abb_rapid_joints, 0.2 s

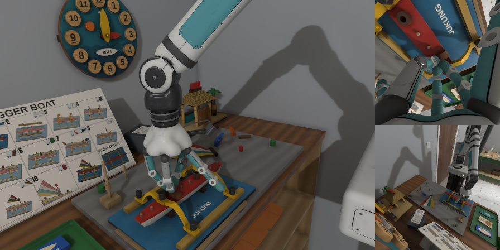R joints -30 24 109 0 46 -61, 493 255 108, 0 0 -100, -3 100 0, 3, tips 0 -8 147, 111 -36 131, 7 9 148, -6 7 148, -113 -36 129. Torso joints 660. Base. Camera 119 589 432, 64 -69 -35, -75 -66 -6
MoveAbsJ [-30.4,24.5,109.5,-0.1,45.8,-61.4], vmax, fine, tool0;
g_MoveTo 3.3;
Set_thumb [0.0,-7.9,146.9];
Set_index [111.3,-36.2,130.6];
Set_middle [7.5,8.8,147.7];
Set_ring [-6.3,7.2,147.6];
Set_little [-112.5,-36.4,129.3];
Set_torso [660.5];
Set_base [0.0,0.0,0.0];

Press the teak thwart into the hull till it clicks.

MoveAbsJ [-30.4,24.6,109.5,-0.1,45.7,-61.4], vmax, fine, tool0;
g_MoveTo 0.0;
Set_thumb [0.0,-3.9,145.9];
Set_index [113.2,-36.9,129.5];
Set_middle [2.0,2.4,148.2];
Set_ring [-1.6,2.5,149.2];
Set_little [-112.8,-36.4,129.0];
